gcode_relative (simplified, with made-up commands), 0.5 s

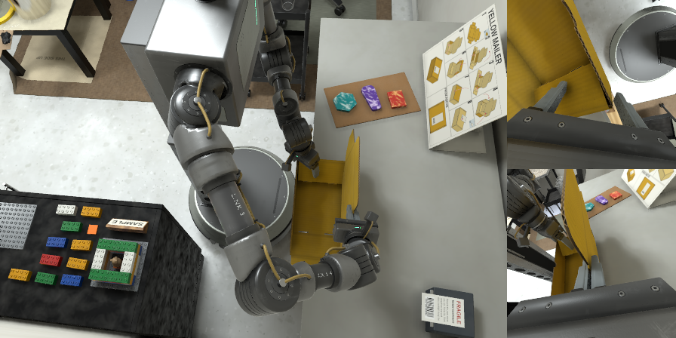R 456 -275 999, -10 82 -57, 100 7 -7, 3. L 305 -95 856, 17 -5 -98, -81 57 -16, 87. Base. Camera 330 -662 2101, -14 39 -91, 98 19 -7

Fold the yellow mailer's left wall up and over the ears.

T1 G91 G1 X0.0 Y0.0 Z0.0 A0.0 B0.0 C0.0 S0.0
T2 G91 G1 X47.0 Y16.2 Z0.6 A14.5 B-1.3 C-42.9 S60.4
